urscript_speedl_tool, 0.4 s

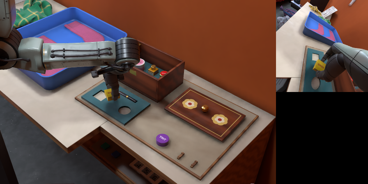R -94 806 981, 1 100 1, -36 0 93, 23, tips 19 27 148, 20 84 150, 8 54 76, -14 51 68. Camera 891, 0 64 77, 100 0 0

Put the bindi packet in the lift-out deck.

speedl(in_tool([0.038, 0.100, 0.001, -0.02, 0.00, -0.71]), a=5)
rq_move(237)
set_thumb([0.000, 0.000, 0.000])
set_index([0.000, 0.000, 0.000])
set_middle([0.000, 0.000, 0.000])
set_ring([0.000, 0.000, 0.000])
